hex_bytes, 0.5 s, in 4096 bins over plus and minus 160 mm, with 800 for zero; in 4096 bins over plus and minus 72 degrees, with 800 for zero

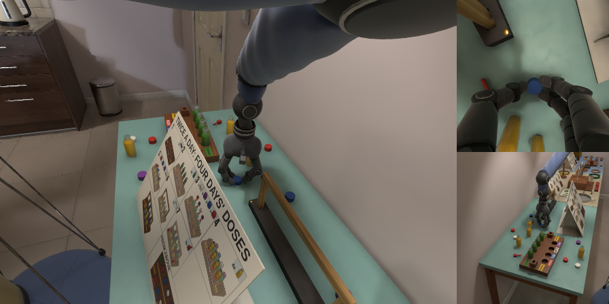R 63 522 520, 0 100 0, -99 0 10, 18, tips 0 -21 175, 15 20 177, -15 19 177. Camera 543, 4 62 78, 100 -6 0

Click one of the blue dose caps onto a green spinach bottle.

51D9A051C800800800FB2800800800800800800800800800
